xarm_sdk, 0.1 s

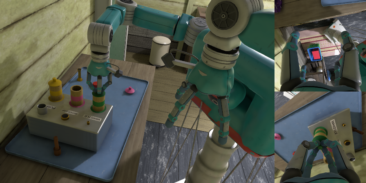R 470 -252 195, 0 -1 -100, 95 -31 0, 8, tips 0 -10 123, 10 0 122, 0 12 123, -12 0 123. L 391 154 383, -1 0 -100, 0 -100 0, 126, tips 0 73 123, 73 0 123, 0 -73 123, -73 0 123. Base. Camera 701 406 679, -42 -71 -57, -89 44 12
right.set_servo_cartesian([470.0, -252.3, 194.6, -179.9, 0.4, 72.0])
right.set_gripper_position(56)
right.move_thumb(0.0, -9.5, 122.9)
right.move_index(10.0, 0.0, 122.5)
right.move_middle(0.0, 12.3, 123.1)
right.move_ring(-11.8, 0.0, 123.0)
left.set_servo_cartesian([390.9, 153.8, 383.0, 179.9, 0.3, -0.2])
left.set_gripper_position(850)
left.move_thumb(0.0, 72.7, 123.1)
left.move_index(72.8, 0.0, 123.1)
left.move_middle(0.0, -72.8, 123.1)
left.move_ring(-72.8, 0.0, 123.1)
base.move(0.0, 0.0, 0.0)

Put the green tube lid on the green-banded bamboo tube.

right.set_servo_cartesian([469.8, -252.8, 194.8, -179.9, 0.3, 72.0])
right.set_gripper_position(0)
right.move_thumb(0.0, -8.5, 122.9)
right.move_index(9.1, 0.0, 122.7)
right.move_middle(0.0, 11.3, 123.1)
right.move_ring(-10.8, 0.0, 123.1)
left.set_servo_cartesian([391.0, 153.7, 382.7, 179.9, 0.3, -0.2])
